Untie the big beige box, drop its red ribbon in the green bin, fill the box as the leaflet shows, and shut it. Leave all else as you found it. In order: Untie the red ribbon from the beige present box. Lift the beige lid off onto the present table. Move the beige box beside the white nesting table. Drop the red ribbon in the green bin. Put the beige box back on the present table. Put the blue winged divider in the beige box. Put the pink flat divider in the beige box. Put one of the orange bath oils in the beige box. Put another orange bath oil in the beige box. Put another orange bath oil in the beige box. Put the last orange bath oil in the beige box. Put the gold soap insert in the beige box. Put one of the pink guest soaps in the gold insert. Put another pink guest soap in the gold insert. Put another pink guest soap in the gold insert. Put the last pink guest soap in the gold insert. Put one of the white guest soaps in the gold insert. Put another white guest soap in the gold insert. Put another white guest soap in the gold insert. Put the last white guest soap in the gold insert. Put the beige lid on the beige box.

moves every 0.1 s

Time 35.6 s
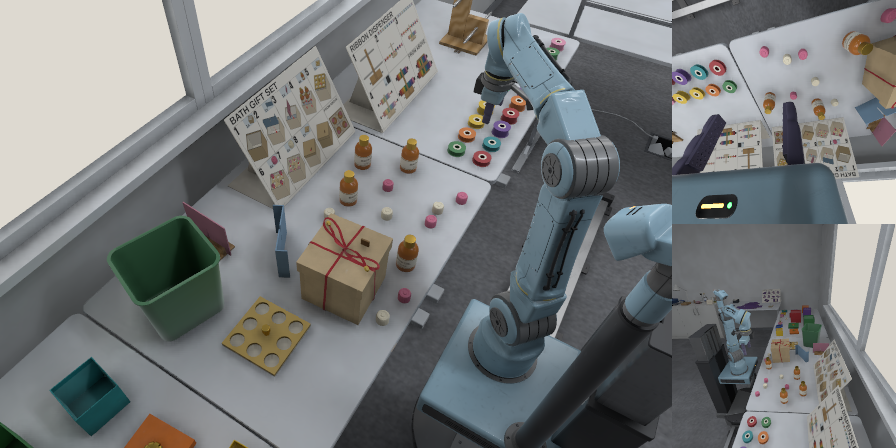C550 R587682485500600500446500416072e601643405

hold
R500498500
R500494500e500494500
R500489500e500488500
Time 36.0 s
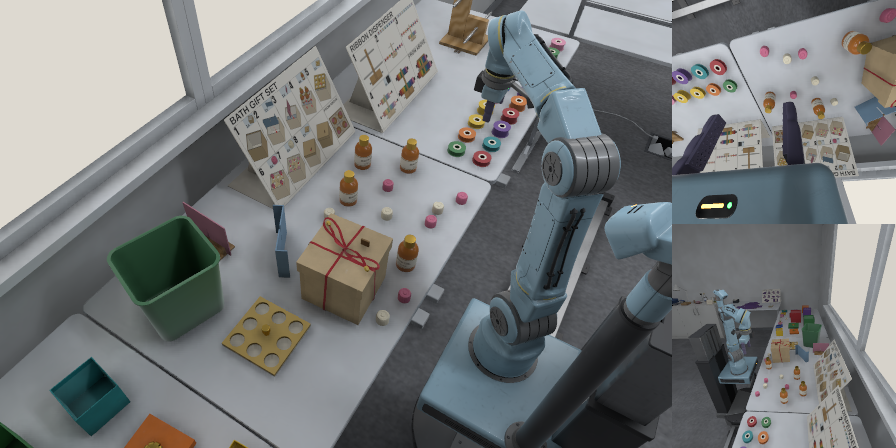C550 R587680485500600500446500416072e601642405

R500484500e500482500
R500480500e500480500
R500475500e500479501
R500473500e500479501
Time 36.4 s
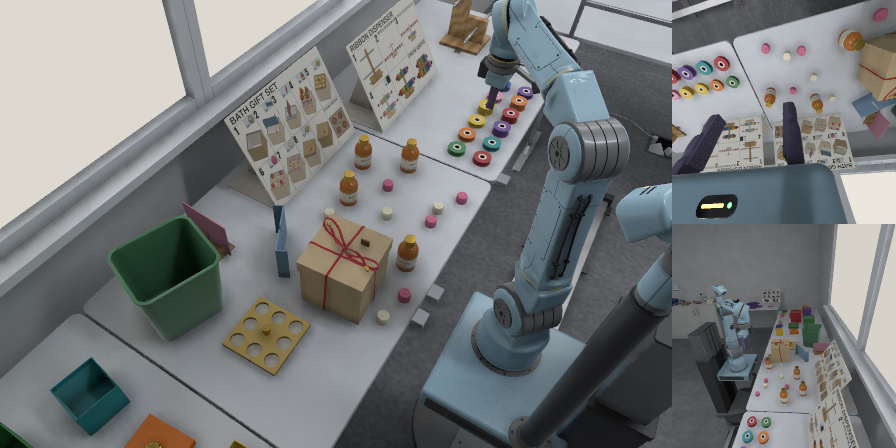C550 R587671485500600500446500416072e601634405

R500477500e500479501
R500479500e500479500
R500480500e500480500
R500481500e500480500
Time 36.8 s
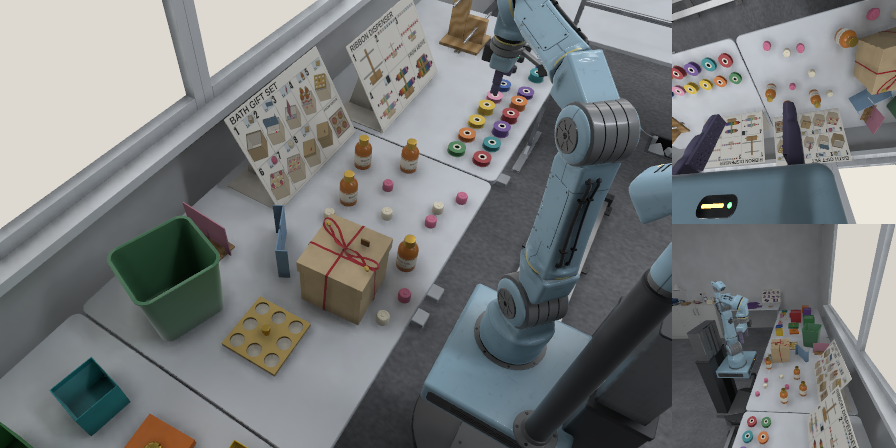C550 R587661485500600500446500416072e601625406

R500480500e500480500
R500481500e500480500
R500480500e500480500
R500481500e500480500
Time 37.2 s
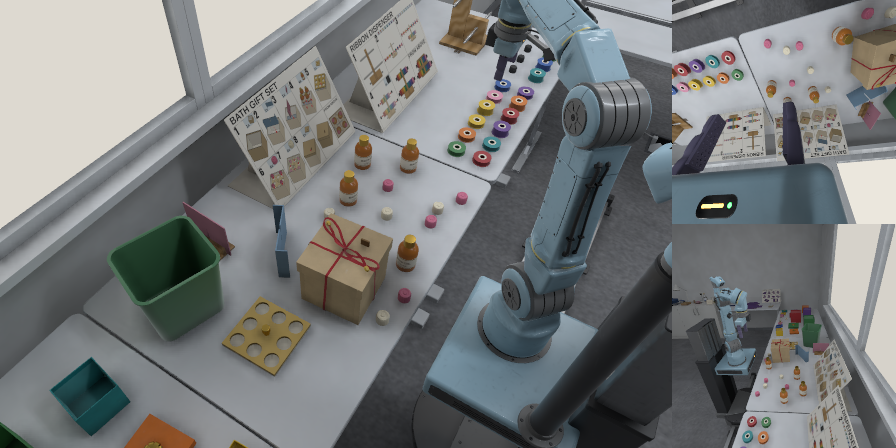C550 R587653485500600500446500416072e601616406

R500481500e500480500
R500479500e500480500
R500479500e500480500
R500481500e500480500
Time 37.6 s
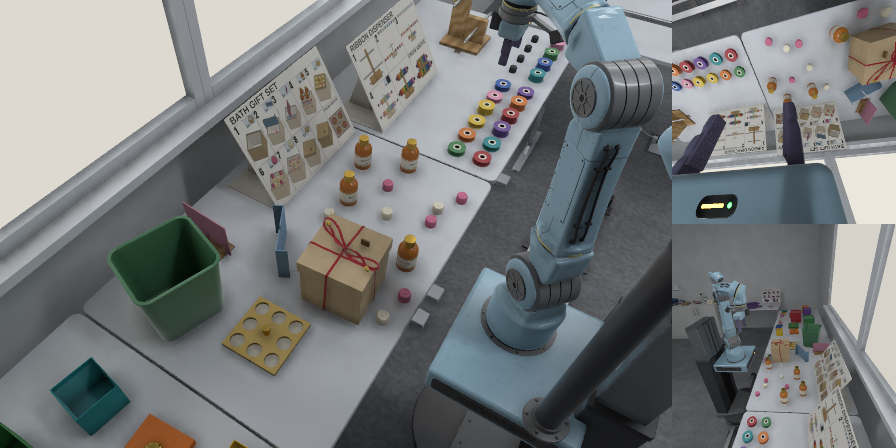C550 R587645485500600500446500416072e601608406

R500481500e500480500
R500480500e500480500
R500481500e500479500
R500485500e500479499
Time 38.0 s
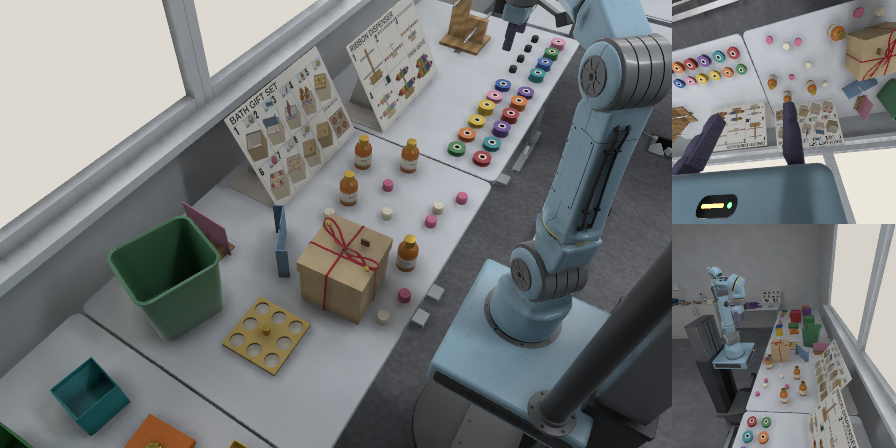C550 R587636485500600500446500416072e601599405

R500491500e500485499
R500496500e500493500
hold
hold
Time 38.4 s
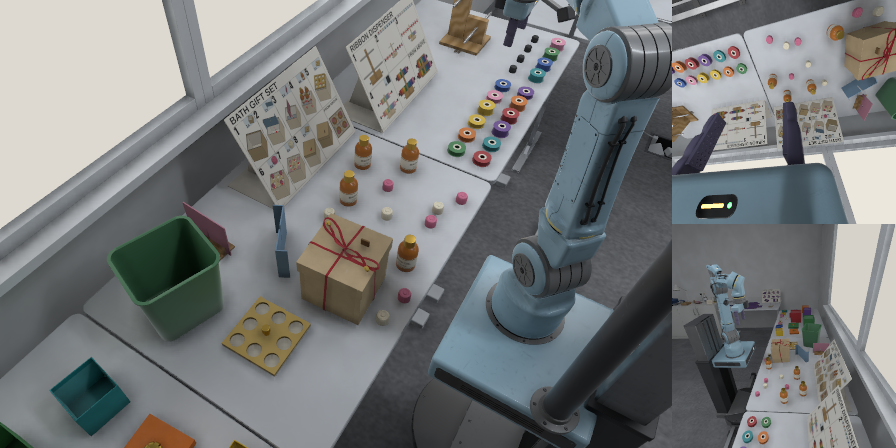C550 R587634485500600500446500416072e601595405

R498492498
R495488495500501500460
R486503486500504500460
R477523478500508500460
